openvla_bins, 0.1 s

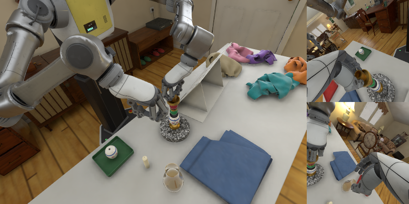R -13 36 462, 13 70 70, 96 8 -26, 39, tips 14 23 134, 25 78 136, 7 78 136, -11 44 71. L 85 -31 668, 14 70 71, 87 -42 25, 25, tips 15 -29 134, 26 -71 136, 7 -70 135, -11 -43 71. Camera 1492, -12 -70 -70

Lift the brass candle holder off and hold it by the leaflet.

128 128 128 128 128 128 95 128 128 128 128 128 128 128 128 128 128 128 128 128 128 128 123 106 105 18 128 125 128 128 130 128 128 129 128 128 128 128
